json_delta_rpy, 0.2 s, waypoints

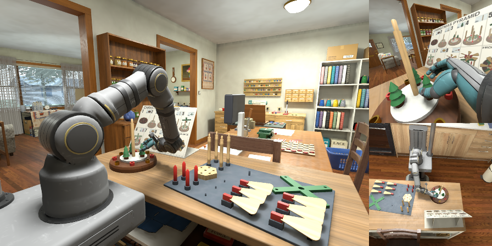R 497 243 925, -32 82 -48, 86 47 22, 36, tips 13 15 104, 20 63 105, 5 64 105. Base. Camera -141 -425 1190, 82 54 -16, 55 -83 0

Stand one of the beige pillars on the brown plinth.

{"arm": {"position": {"x": 0.9, "y": -1.5, "z": 43.3}, "rotation": {"roll": -0.4, "pitch": -0.3, "yaw": -0.5}, "grip": 0.39, "thumb": {"thumb_x": -1.0, "thumb_y": 3.0, "thumb_z": 0.0}, "index": {"index_x": 0.0, "index_y": -2.0, "index_z": 0.0}, "middle": {"middle_x": 0.0, "middle_y": -1.0, "middle_z": 0.0}}, "base": {"forward": 0.0, "left": -0.1, "turn_left": 0.0}}
